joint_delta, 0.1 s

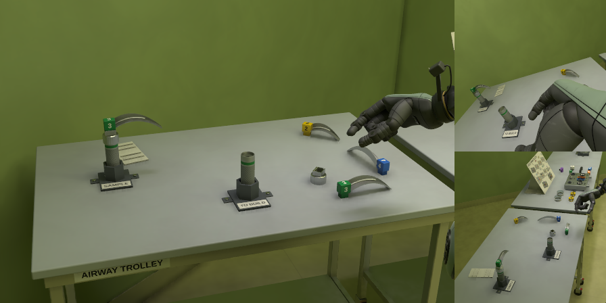R joints 40 0 127 59 -98 21, 492 -46 206, 15 82 -54, 97 -24 -9, 32, tips 20 21 148, 20 91 150, 8 52 89, -14 48 79. Torso joints 685. Base. Camera -489 646 697, 85 -34 -41, -37 -93 -1

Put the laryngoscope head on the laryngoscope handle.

R403552501332504521501t500500500m500500500r500500500 B500500500
